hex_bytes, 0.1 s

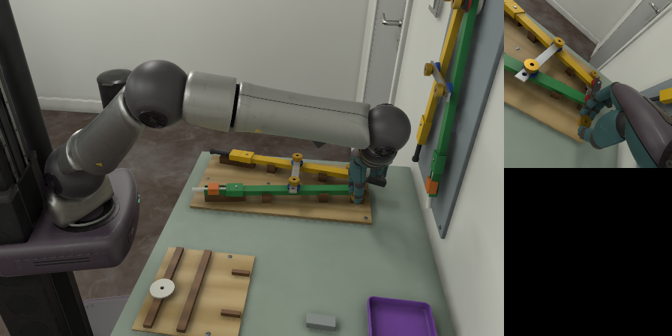R 209 528 719, 0 100 0, 17 0 99, 15, tips 14 31 125, 24 61 125, 6 62 125, -10 43 56, -22 42 51. Base. Camera 593, 0 54 84, 100 1 0

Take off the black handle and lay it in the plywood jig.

7FF801883800800800FFC800800800800800800800800800800800800800800800800800800
